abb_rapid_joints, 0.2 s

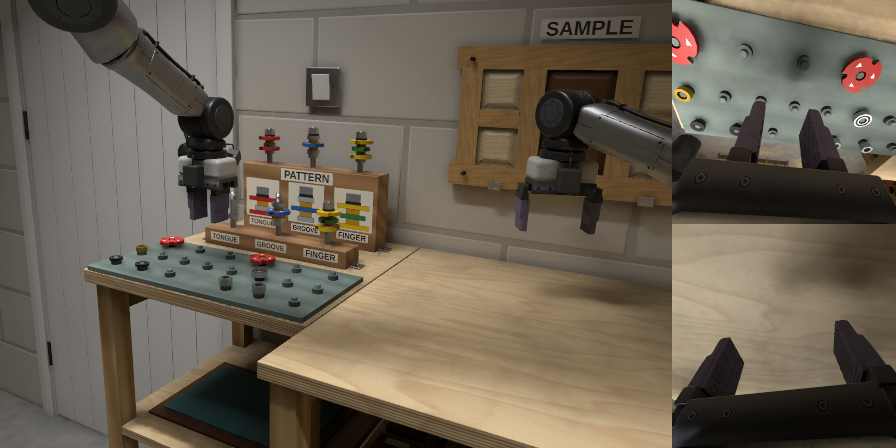R joints -14 8 -32 121 0 -106 32, 250 -99 129, 0 0 -100, 0 -100 0, 94. L joints -1 67 -36 97 59 -60 -1, 325 493 101, 0 0 -100, -40 -92 0, 38. Torso joints 775. Base. Camera -631 189 325, 97 7 -24, 8 -100 3
T_ROB_R: MoveAbsJ [-13.5,8.3,-31.5,121.4,-0.1,-105.6,32.4], vmax, fine, tool0;
T_ROB_R: g_MoveTo 94.0;
T_ROB_L: MoveAbsJ [-1.1,67.4,-35.5,96.6,59.0,-59.6,-1.1], vmax, fine, tool0;
T_ROB_L: g_MoveTo 37.8;
Set_torso [775.4];
Set_base [0.0,0.0,0.0];

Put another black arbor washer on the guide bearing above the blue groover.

T_ROB_R: MoveAbsJ [-13.5,8.3,-31.5,121.4,-0.2,-105.6,32.5], vmax, fine, tool0;
T_ROB_L: MoveAbsJ [-5.3,69.3,-35.4,91.4,62.6,-52.6,-6.8], vmax, fine, tool0;
T_ROB_L: g_MoveTo 34.8;
